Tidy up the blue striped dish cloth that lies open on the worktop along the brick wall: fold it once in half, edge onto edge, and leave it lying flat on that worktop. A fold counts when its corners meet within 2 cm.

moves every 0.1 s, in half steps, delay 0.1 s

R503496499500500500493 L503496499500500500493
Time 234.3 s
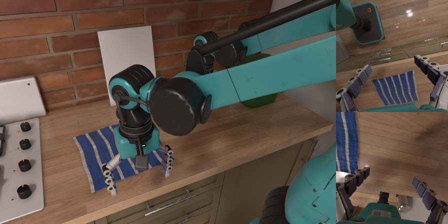C534 R532628449500600500591500542116e599524379 L484615346500600500409500458116e566509298

R496498489500494500500 L493500506500506500500
R485502474500484500482 L479506517500514500482
R473508457500472500500 L463514529500526500500
R463512446500462500484 L451520537500534500488
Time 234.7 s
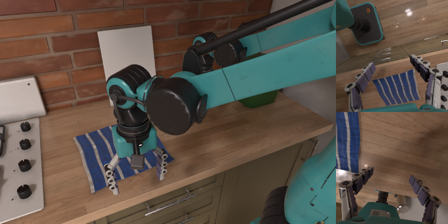C534 R530629446500600500588500547097e599524379 L482616348500600500407500463098e564509299

R461512441500456500500 L444522541500540500500
R462514439500454500488 L443524540502542501488
R463514442500454500500 L445524539502542501500
R464514444499454502488 L448524538501542503488
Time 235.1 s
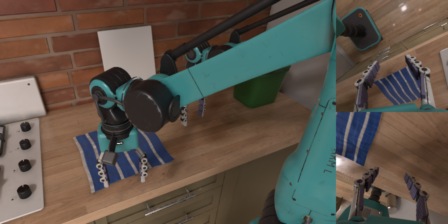C534 R523632436501600500573499568076e596523375 L471621355501600500401501486076e551508307

R466514445499454502500 L452526538499540502500
R468514448499454502489 L455526537499540502489
R471514452500456500500 L457526533500542500500
R472516455500456500489 L457526531502542501489
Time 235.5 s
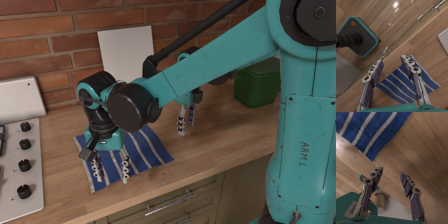C534 R517635427500600500551500586054e593524373 L462626362500600500401500511054e539509314

R474516455500454500500 L461528528502542501500
R475516458500454500489 L464528527502542501489
R476516461500454500500 L468528527500542500500
R479516464500454500500 L470528524499542502500
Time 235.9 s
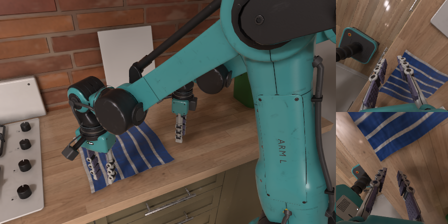C534 R512638419500600501526499597032e590525371 L455631367500600500407500536032e529512320

R480518467497454501500 L472530523499540502500
R483516470497454501500 L473530521502540501500
R484518473499456502500 L476530520502542501500
R485518474500454500497 L477532516500542500497
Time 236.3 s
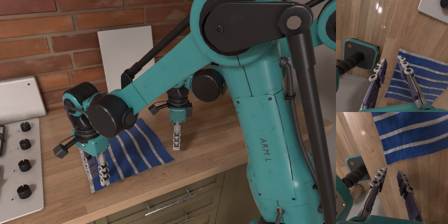C534 R508642414500600500498500600032e586527370 L450637372500600500419500558032e522516325

R486518476500454500500 L481532513499542502497
R489518480500454500500 L484532512500542500500
R492518483500458500500 L488530512502538501500
R493516486500462500500 L491528509500536500500
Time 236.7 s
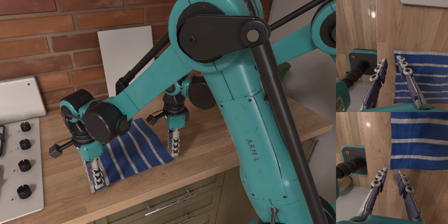C534 R505646410500600500470500596029e584529369 L446644374500600500437500577029e516520329

R496512489500468500500 L493522506500528500500
R499508493500476500500 L497516503500522500500
R500504496499486502500
hold
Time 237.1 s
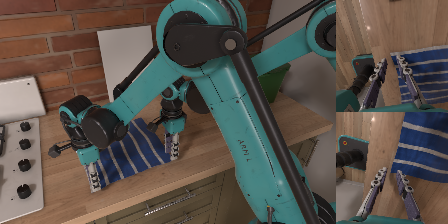C534 R504648409500600500453500588029e582530369 L444648375500600500450500587029e512523332

L503496499499502502500
hold
hold
hold
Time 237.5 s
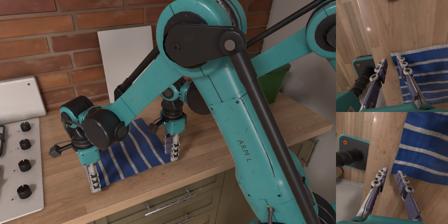C534 R504649408500600500452500588029e582530369 L444649375500600500452500588029e512523332

hold
hold
R505494498 L503494497
L505492498
R505494498
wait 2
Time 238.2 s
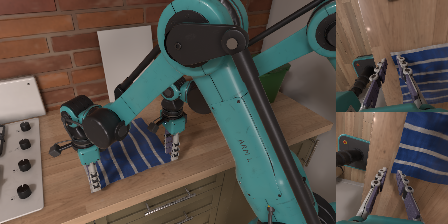C534 R504648408500600500452500588029e582530369 L445648375500600500452500588029e512522332

R501510503501498498500 L501512503
R498526504 L500528504503498499500
R498536505 L499538506
R497536503 L500536504
R499526502 L504526502
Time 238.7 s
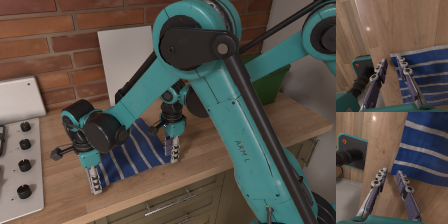C534 R503652409500600500451500587029e580532370 L444652376500600500451500587029e509525333

R503516499 L504516500
R504506500
L503502499
R503502499
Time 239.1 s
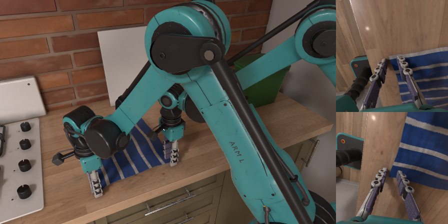C534 R503656409500600500451500587029e578534371 L444656376500600501451499587029e507526335

R503502499500500500500
hold
hold
hold
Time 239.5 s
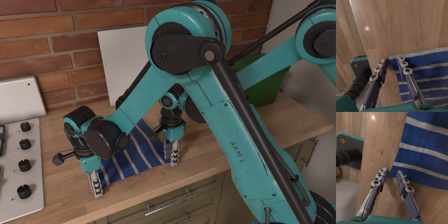C534 R503656409500600501451499587029e578534371 L444656376500600501451499587029e507527335

R502500501498500499491 L503500499498500499491
R501500503 L501500503
R498500505500500500481 L499500506498500499481
R496500509500500500500 L496500509
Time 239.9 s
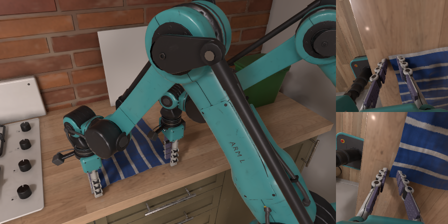C534 R503656409500600500451500587022e578534371 L444656377500600501451499587025e507527335

R496500509500500500494 L497500507500500500492
R498500510500500500495 L497498507500500500495
R498498510 L496498509
hold
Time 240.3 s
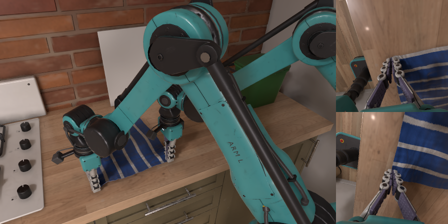C534 R502656411500600501451500587001e577535372 L443657378500600501451500587002e507527336

hold
hold
hold
R503488499
R503478499500500500529
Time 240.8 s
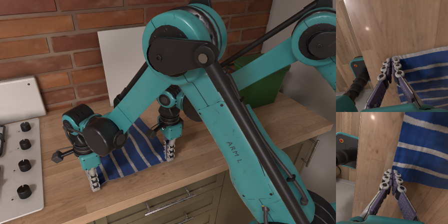C534 R502656412500600501451500587001e577536372 L443657379500600500451500587002e506528336

R501466498
R501464498
R501472498
hold
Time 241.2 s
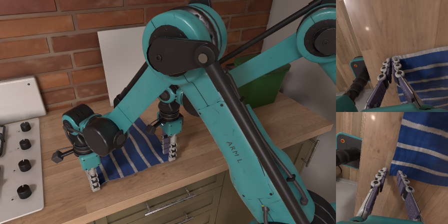C534 R502652412500600501451500587030e579534371 L443657379500600500451500587002e506528336

hold
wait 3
R501508498
R500518496
R500524496497500501500
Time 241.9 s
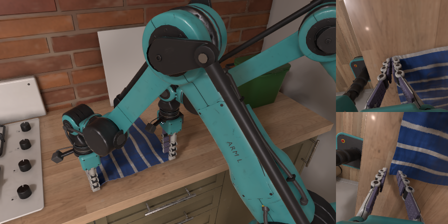C534 R502651412500600501451500587030e579533371 L443657379500600500451500587002e506528336

R502524496
R503518497
R503512499
hold
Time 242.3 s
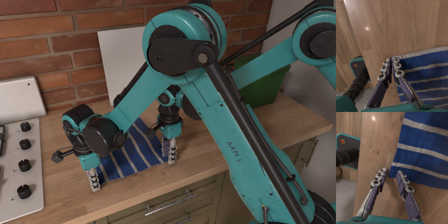C534 R501656411500600499451500587030e577535372 L443657379500600500451500587002e506528336

hold
hold
hold
hold
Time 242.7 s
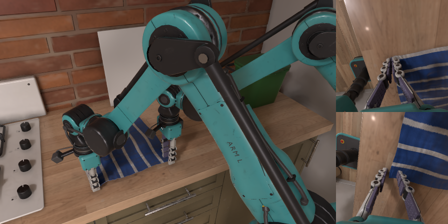C534 R501656411500600500451500587030e577535372 L443657379500600500451500587002e506528336

R503502499500500500490
R500502500
R498502504500500500480
R498502505
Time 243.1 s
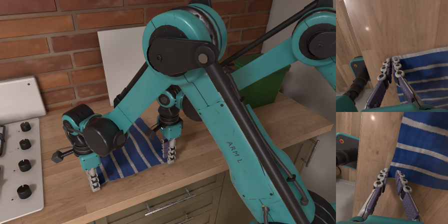C534 R501656411500600500451500587012e577535372 L443657379500600500451500587002e506528336

R499500506498500499495
R499502506498500499495
R500500504
hold
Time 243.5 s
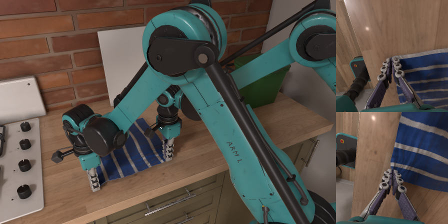C534 R501656412500600500451501587002e576536373 L443657379500600500451500587002e506528336

hold
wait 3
R501482507 L499478508
R501460513 L492456518
R492430527 L485430533
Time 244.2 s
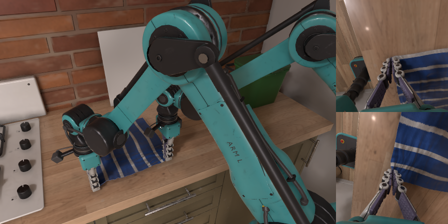C534 R500656413500600499451501587002e576537373 L443656379500600500451500587002e507528336

R485412539502500501500 L479412543
R477404551503500503500 L474404552502500501500
R471404559505500504500 L469404559504500502500
R466410566506500505500 L466412566505500502500
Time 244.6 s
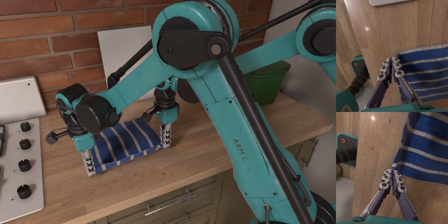C534 R498643419500600500451500587002e580534373 L439643386500600500451500587002e510525335

R463418569509500504500 L462420571505500504500
R464434571511500505500 L461434572505500504500
R464450570510500507500 L463450569505500504500
R472468558508500506500 L470468557505500502500
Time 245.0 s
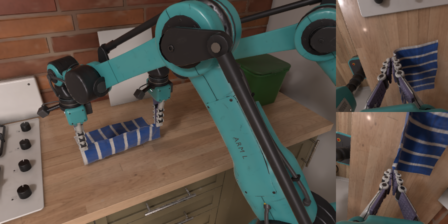C534 R491629431498600504451496587002e580535375 L432629398499600502451497587002e511525337

R479480541 L479480541
R490488522 L490488522
hold
L502494501501500503500
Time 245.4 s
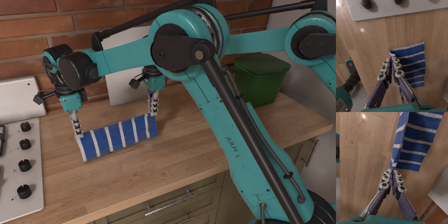C534 R486625439496600507451492587002e578538378 L427625407499600504451496587002e508529341

R504496500502500501500 L503496499
hold
R503498499
hold
